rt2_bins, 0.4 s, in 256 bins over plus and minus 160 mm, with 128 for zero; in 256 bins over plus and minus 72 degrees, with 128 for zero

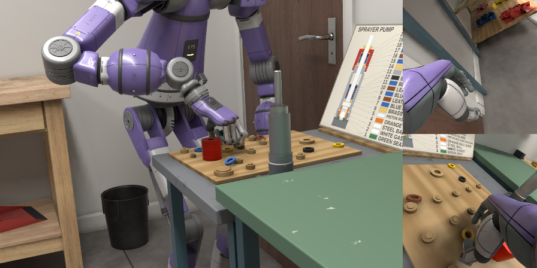R 388 -163 790, -3 14 -99, 97 23 0, 21, tips 17 22 106, 17 72 108, 6 44 74, -10 40 66. L 197 276 435, 0 0 -100, -100 1 0, 34, tips 15 -22 124, 21 -72 125, 4 -71 126, -12 -72 122. Base. Camera 1365 -990 1121, -78 59 -22, 62 78 -7

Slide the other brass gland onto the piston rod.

0 128 127 123 127 127 128 206 128 130 128 128 126 128 128 128 128 128 128 128 128 128 128 128 128 128 164 128 128 128 128 128 128 128 128 128 128 128 128 128 128 128
